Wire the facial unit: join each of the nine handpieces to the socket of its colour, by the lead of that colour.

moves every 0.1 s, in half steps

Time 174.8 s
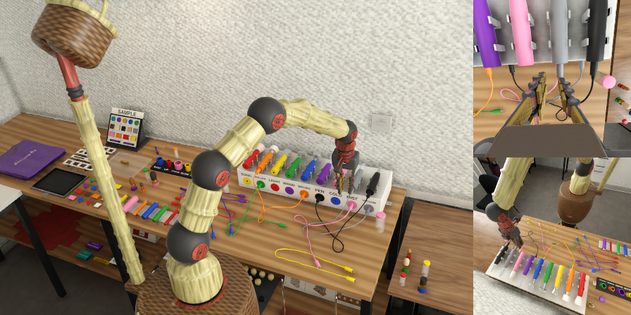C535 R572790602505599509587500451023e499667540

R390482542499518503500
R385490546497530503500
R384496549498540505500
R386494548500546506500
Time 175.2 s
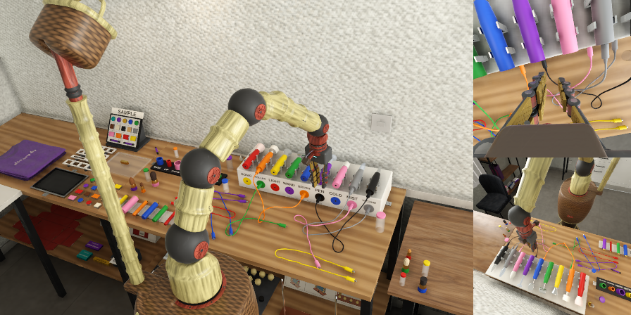C535 R548789613505600507574501432023e487661544

R385494546498552507500
R385494546498556507500
R385496546498558507500
R386496548498560505500
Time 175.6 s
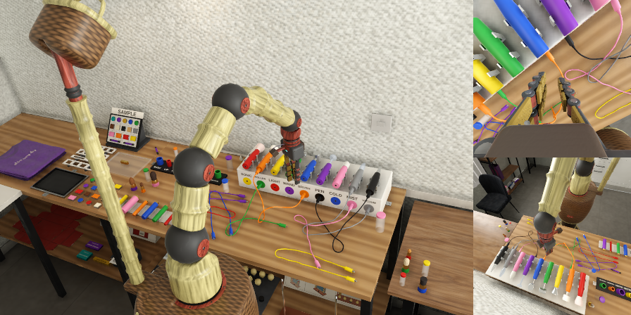C535 R524788623503600505541503409023e475658548

R385496546498560505500
R387494547498560505500
R387494547500560504500
R387494547500558504500
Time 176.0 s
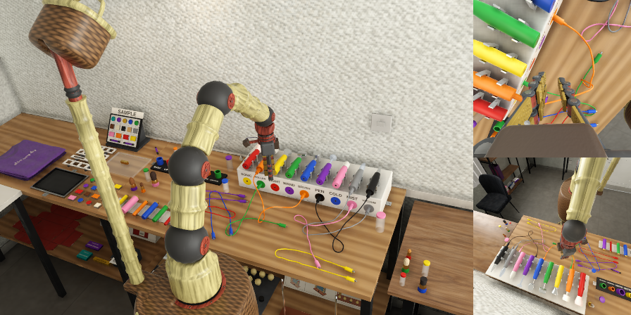C535 R500788634502600502498502400023e465658554

R387494545498554505500
R389494547498550505500
R392500543499546503500
R396504542499540503500
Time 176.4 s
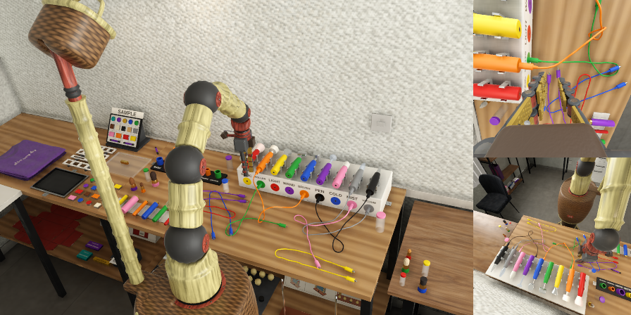C535 R477788644501600500464500407023e455659560

R417506534499528503500
R442510522501518502500
R471508509
R492502501
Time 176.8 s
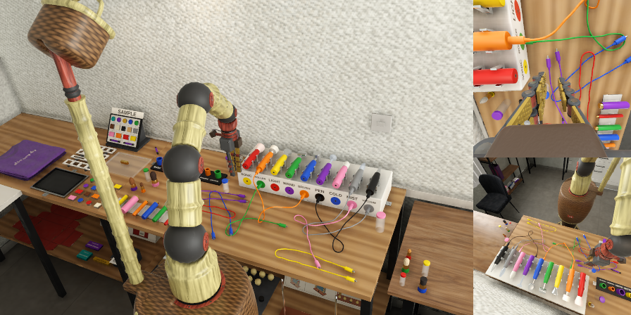C535 R466791649500600499454500411023e449661564

R501498497501500502500
R501496497
hold
R502512499
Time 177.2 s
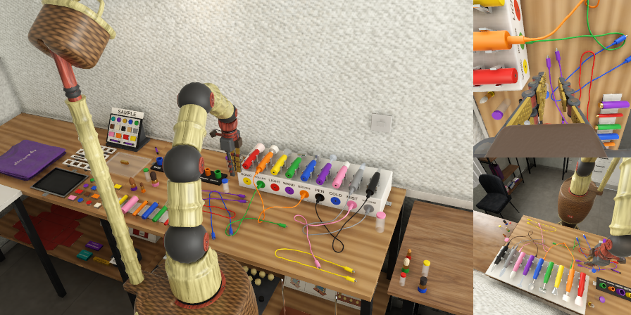C535 R466791649500600499454499411023e449662564

R504534500500498500500
R507562502500494500500
R508580505503492501500
R507590502503492501500
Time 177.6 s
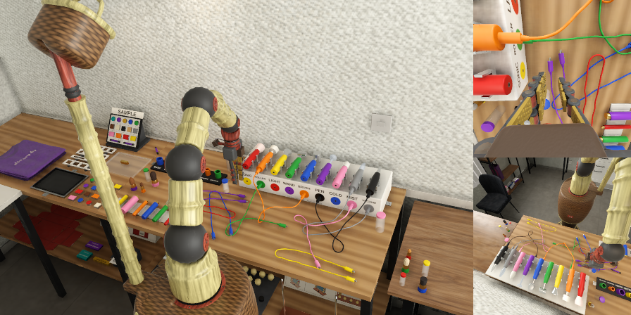C535 R467805650499600499457499410023e450668569

R504586500
R504572499
R502560499
R501544497
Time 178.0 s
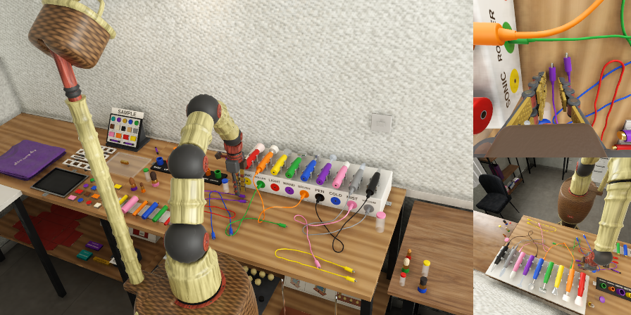C535 R468821651499600500459499409023e452678576

R500532496
R501514497
hold
R501496497
R501496497500500500477
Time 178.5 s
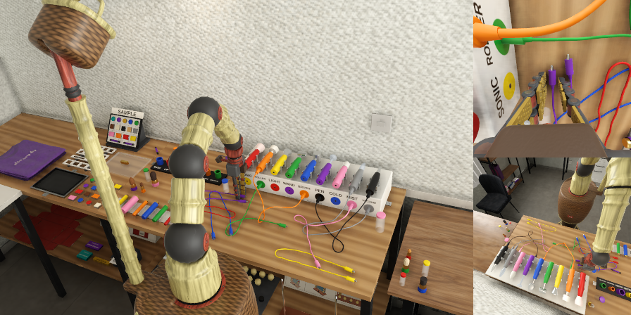C535 R468824651499600500459500409023e452681577

hold
hold
hold
hold
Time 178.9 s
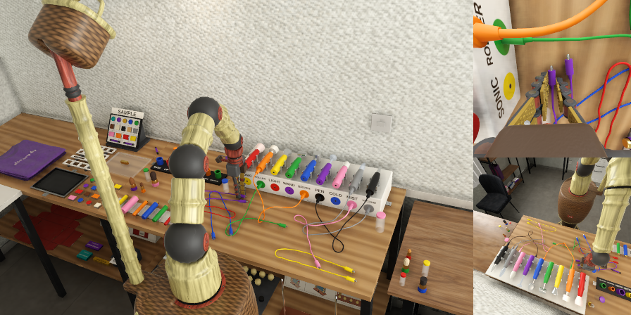C535 R468824651499600500459500409013e452681577

hold
hold
hold
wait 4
R502496495
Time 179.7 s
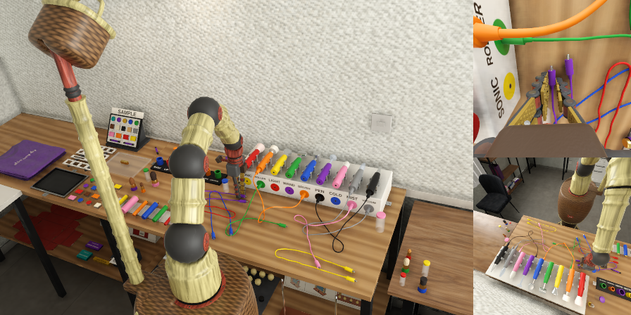C535 R468824651499600500459500409012e452681577

hold
hold
hold
R500472496
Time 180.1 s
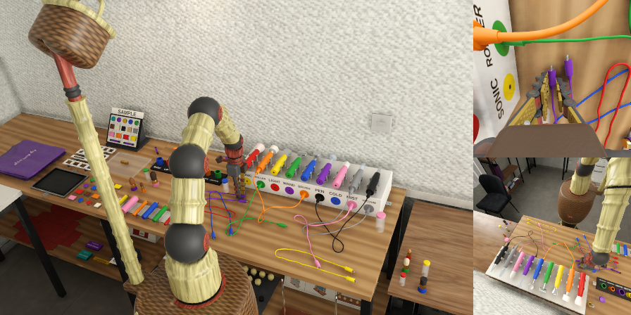C535 R468824650499600500459500409012e452681577

R499444496500498500500
R496406495500492500500
R492382490500484500500
R489364489500476500500
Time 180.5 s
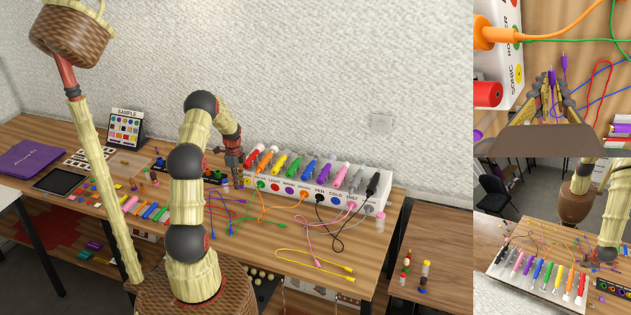C535 R467808650500600501464501407012e451670570

R486360486498470501500
R487358488498464501500
R487358488498460501500
R488360485498456501500
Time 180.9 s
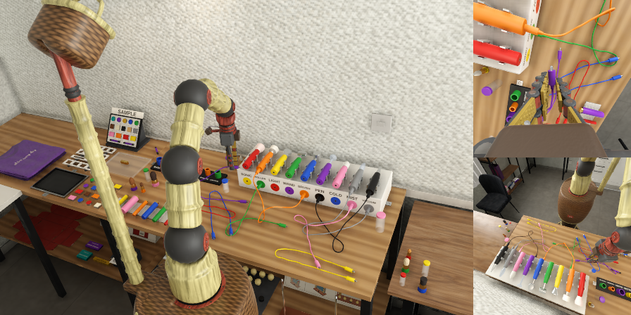C535 R464779647500600501488501401012e447655558

R493360481498452501500
R508362471498450501500
R529376457498450501500
R562420438498448501500
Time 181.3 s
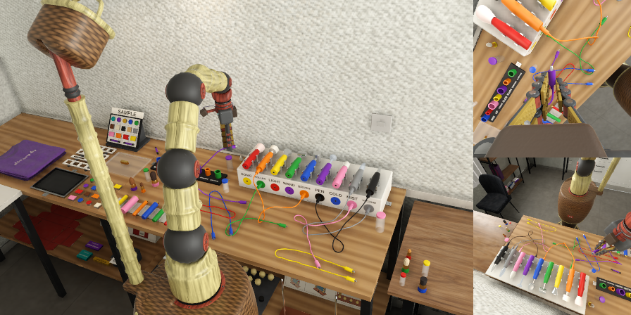C535 R465752642500600501522501403012e446644545

R589470425498448501500
R604520424498448501500
R604552430500450500500
R596580444499452498500
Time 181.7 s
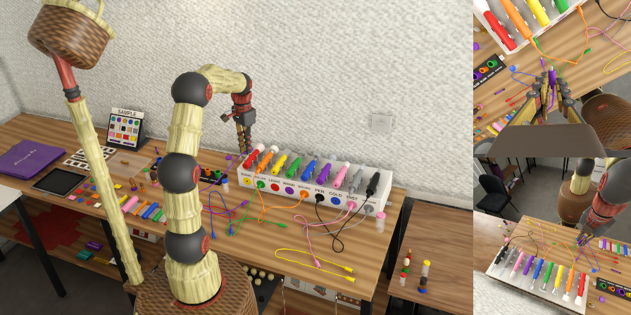C535 R485753627499600500556501417012e452641537

R589594458499454498500
R577608473499456498500
R568616487501458497500
R558624499501462497500
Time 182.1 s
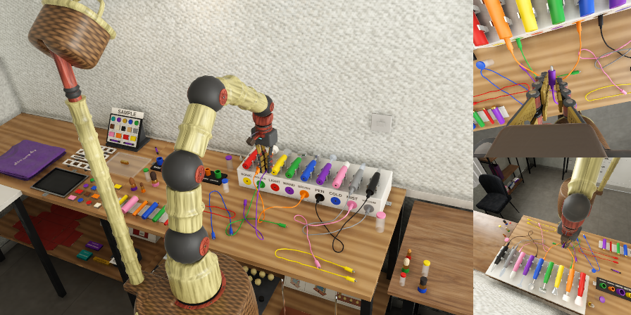C535 R502775621499600499579500439012e462649543

R550626509502468499500
R544626513502478499500
R541620518501486497500
R536604521
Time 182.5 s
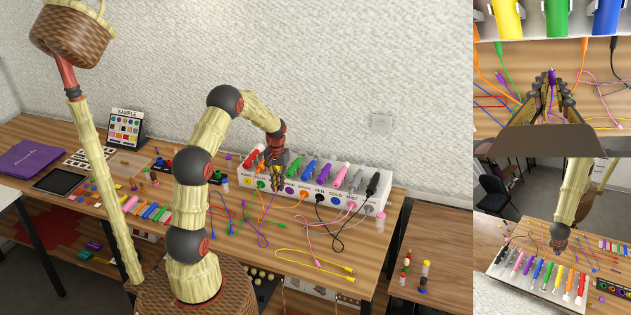C535 R512801624499600499589500454012e472663556

R529582521502498499500
R521554522
R516534520
R509514512
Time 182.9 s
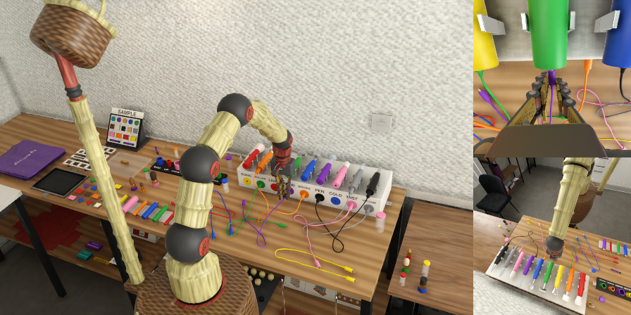C535 R517815629500600499589500455012e477674563

hold
hold
hold
hold
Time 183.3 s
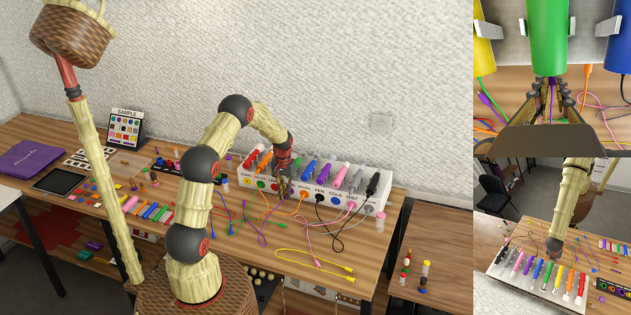C535 R517815629500600500589500455012e478675563

R500498500
hold
hold
hold
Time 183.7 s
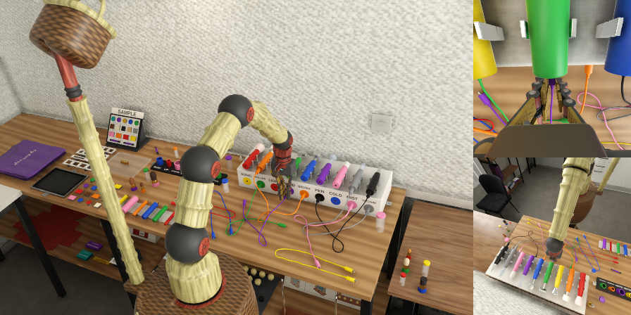C535 R517815629500600499589500455012e478675563

hold
hold
R503496501
R505496507
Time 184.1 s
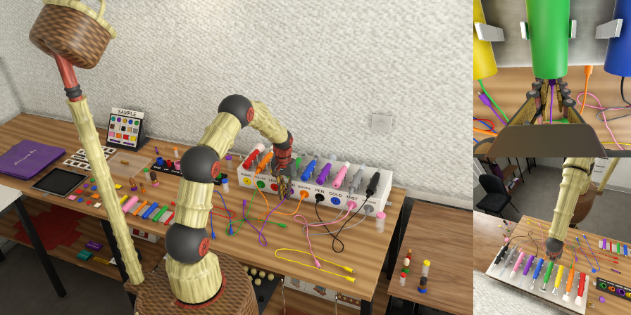C535 R517815630500600499589500455012e478675563

R505496509
R504498509
R505496507
R505496507
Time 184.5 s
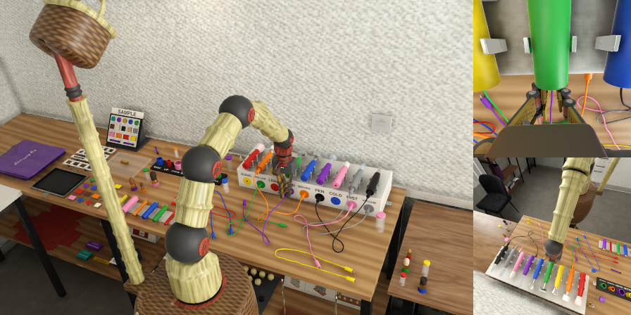C535 R518815632500600499589500455012e478676565

R505496507502500499500
R505496507
R506494510504500499500
R509494512
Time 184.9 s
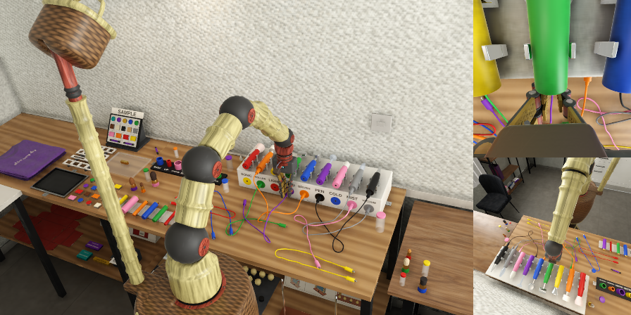C535 R519815633500600500589500455012e479677565

R509492514
R511492517505500496500
R512490521
R513490523
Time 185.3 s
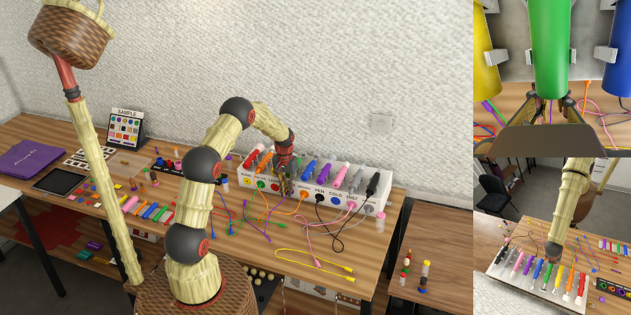C535 R520815634500600499589499455012e479678566

R512490521
R512488519507500497500
hold
hold
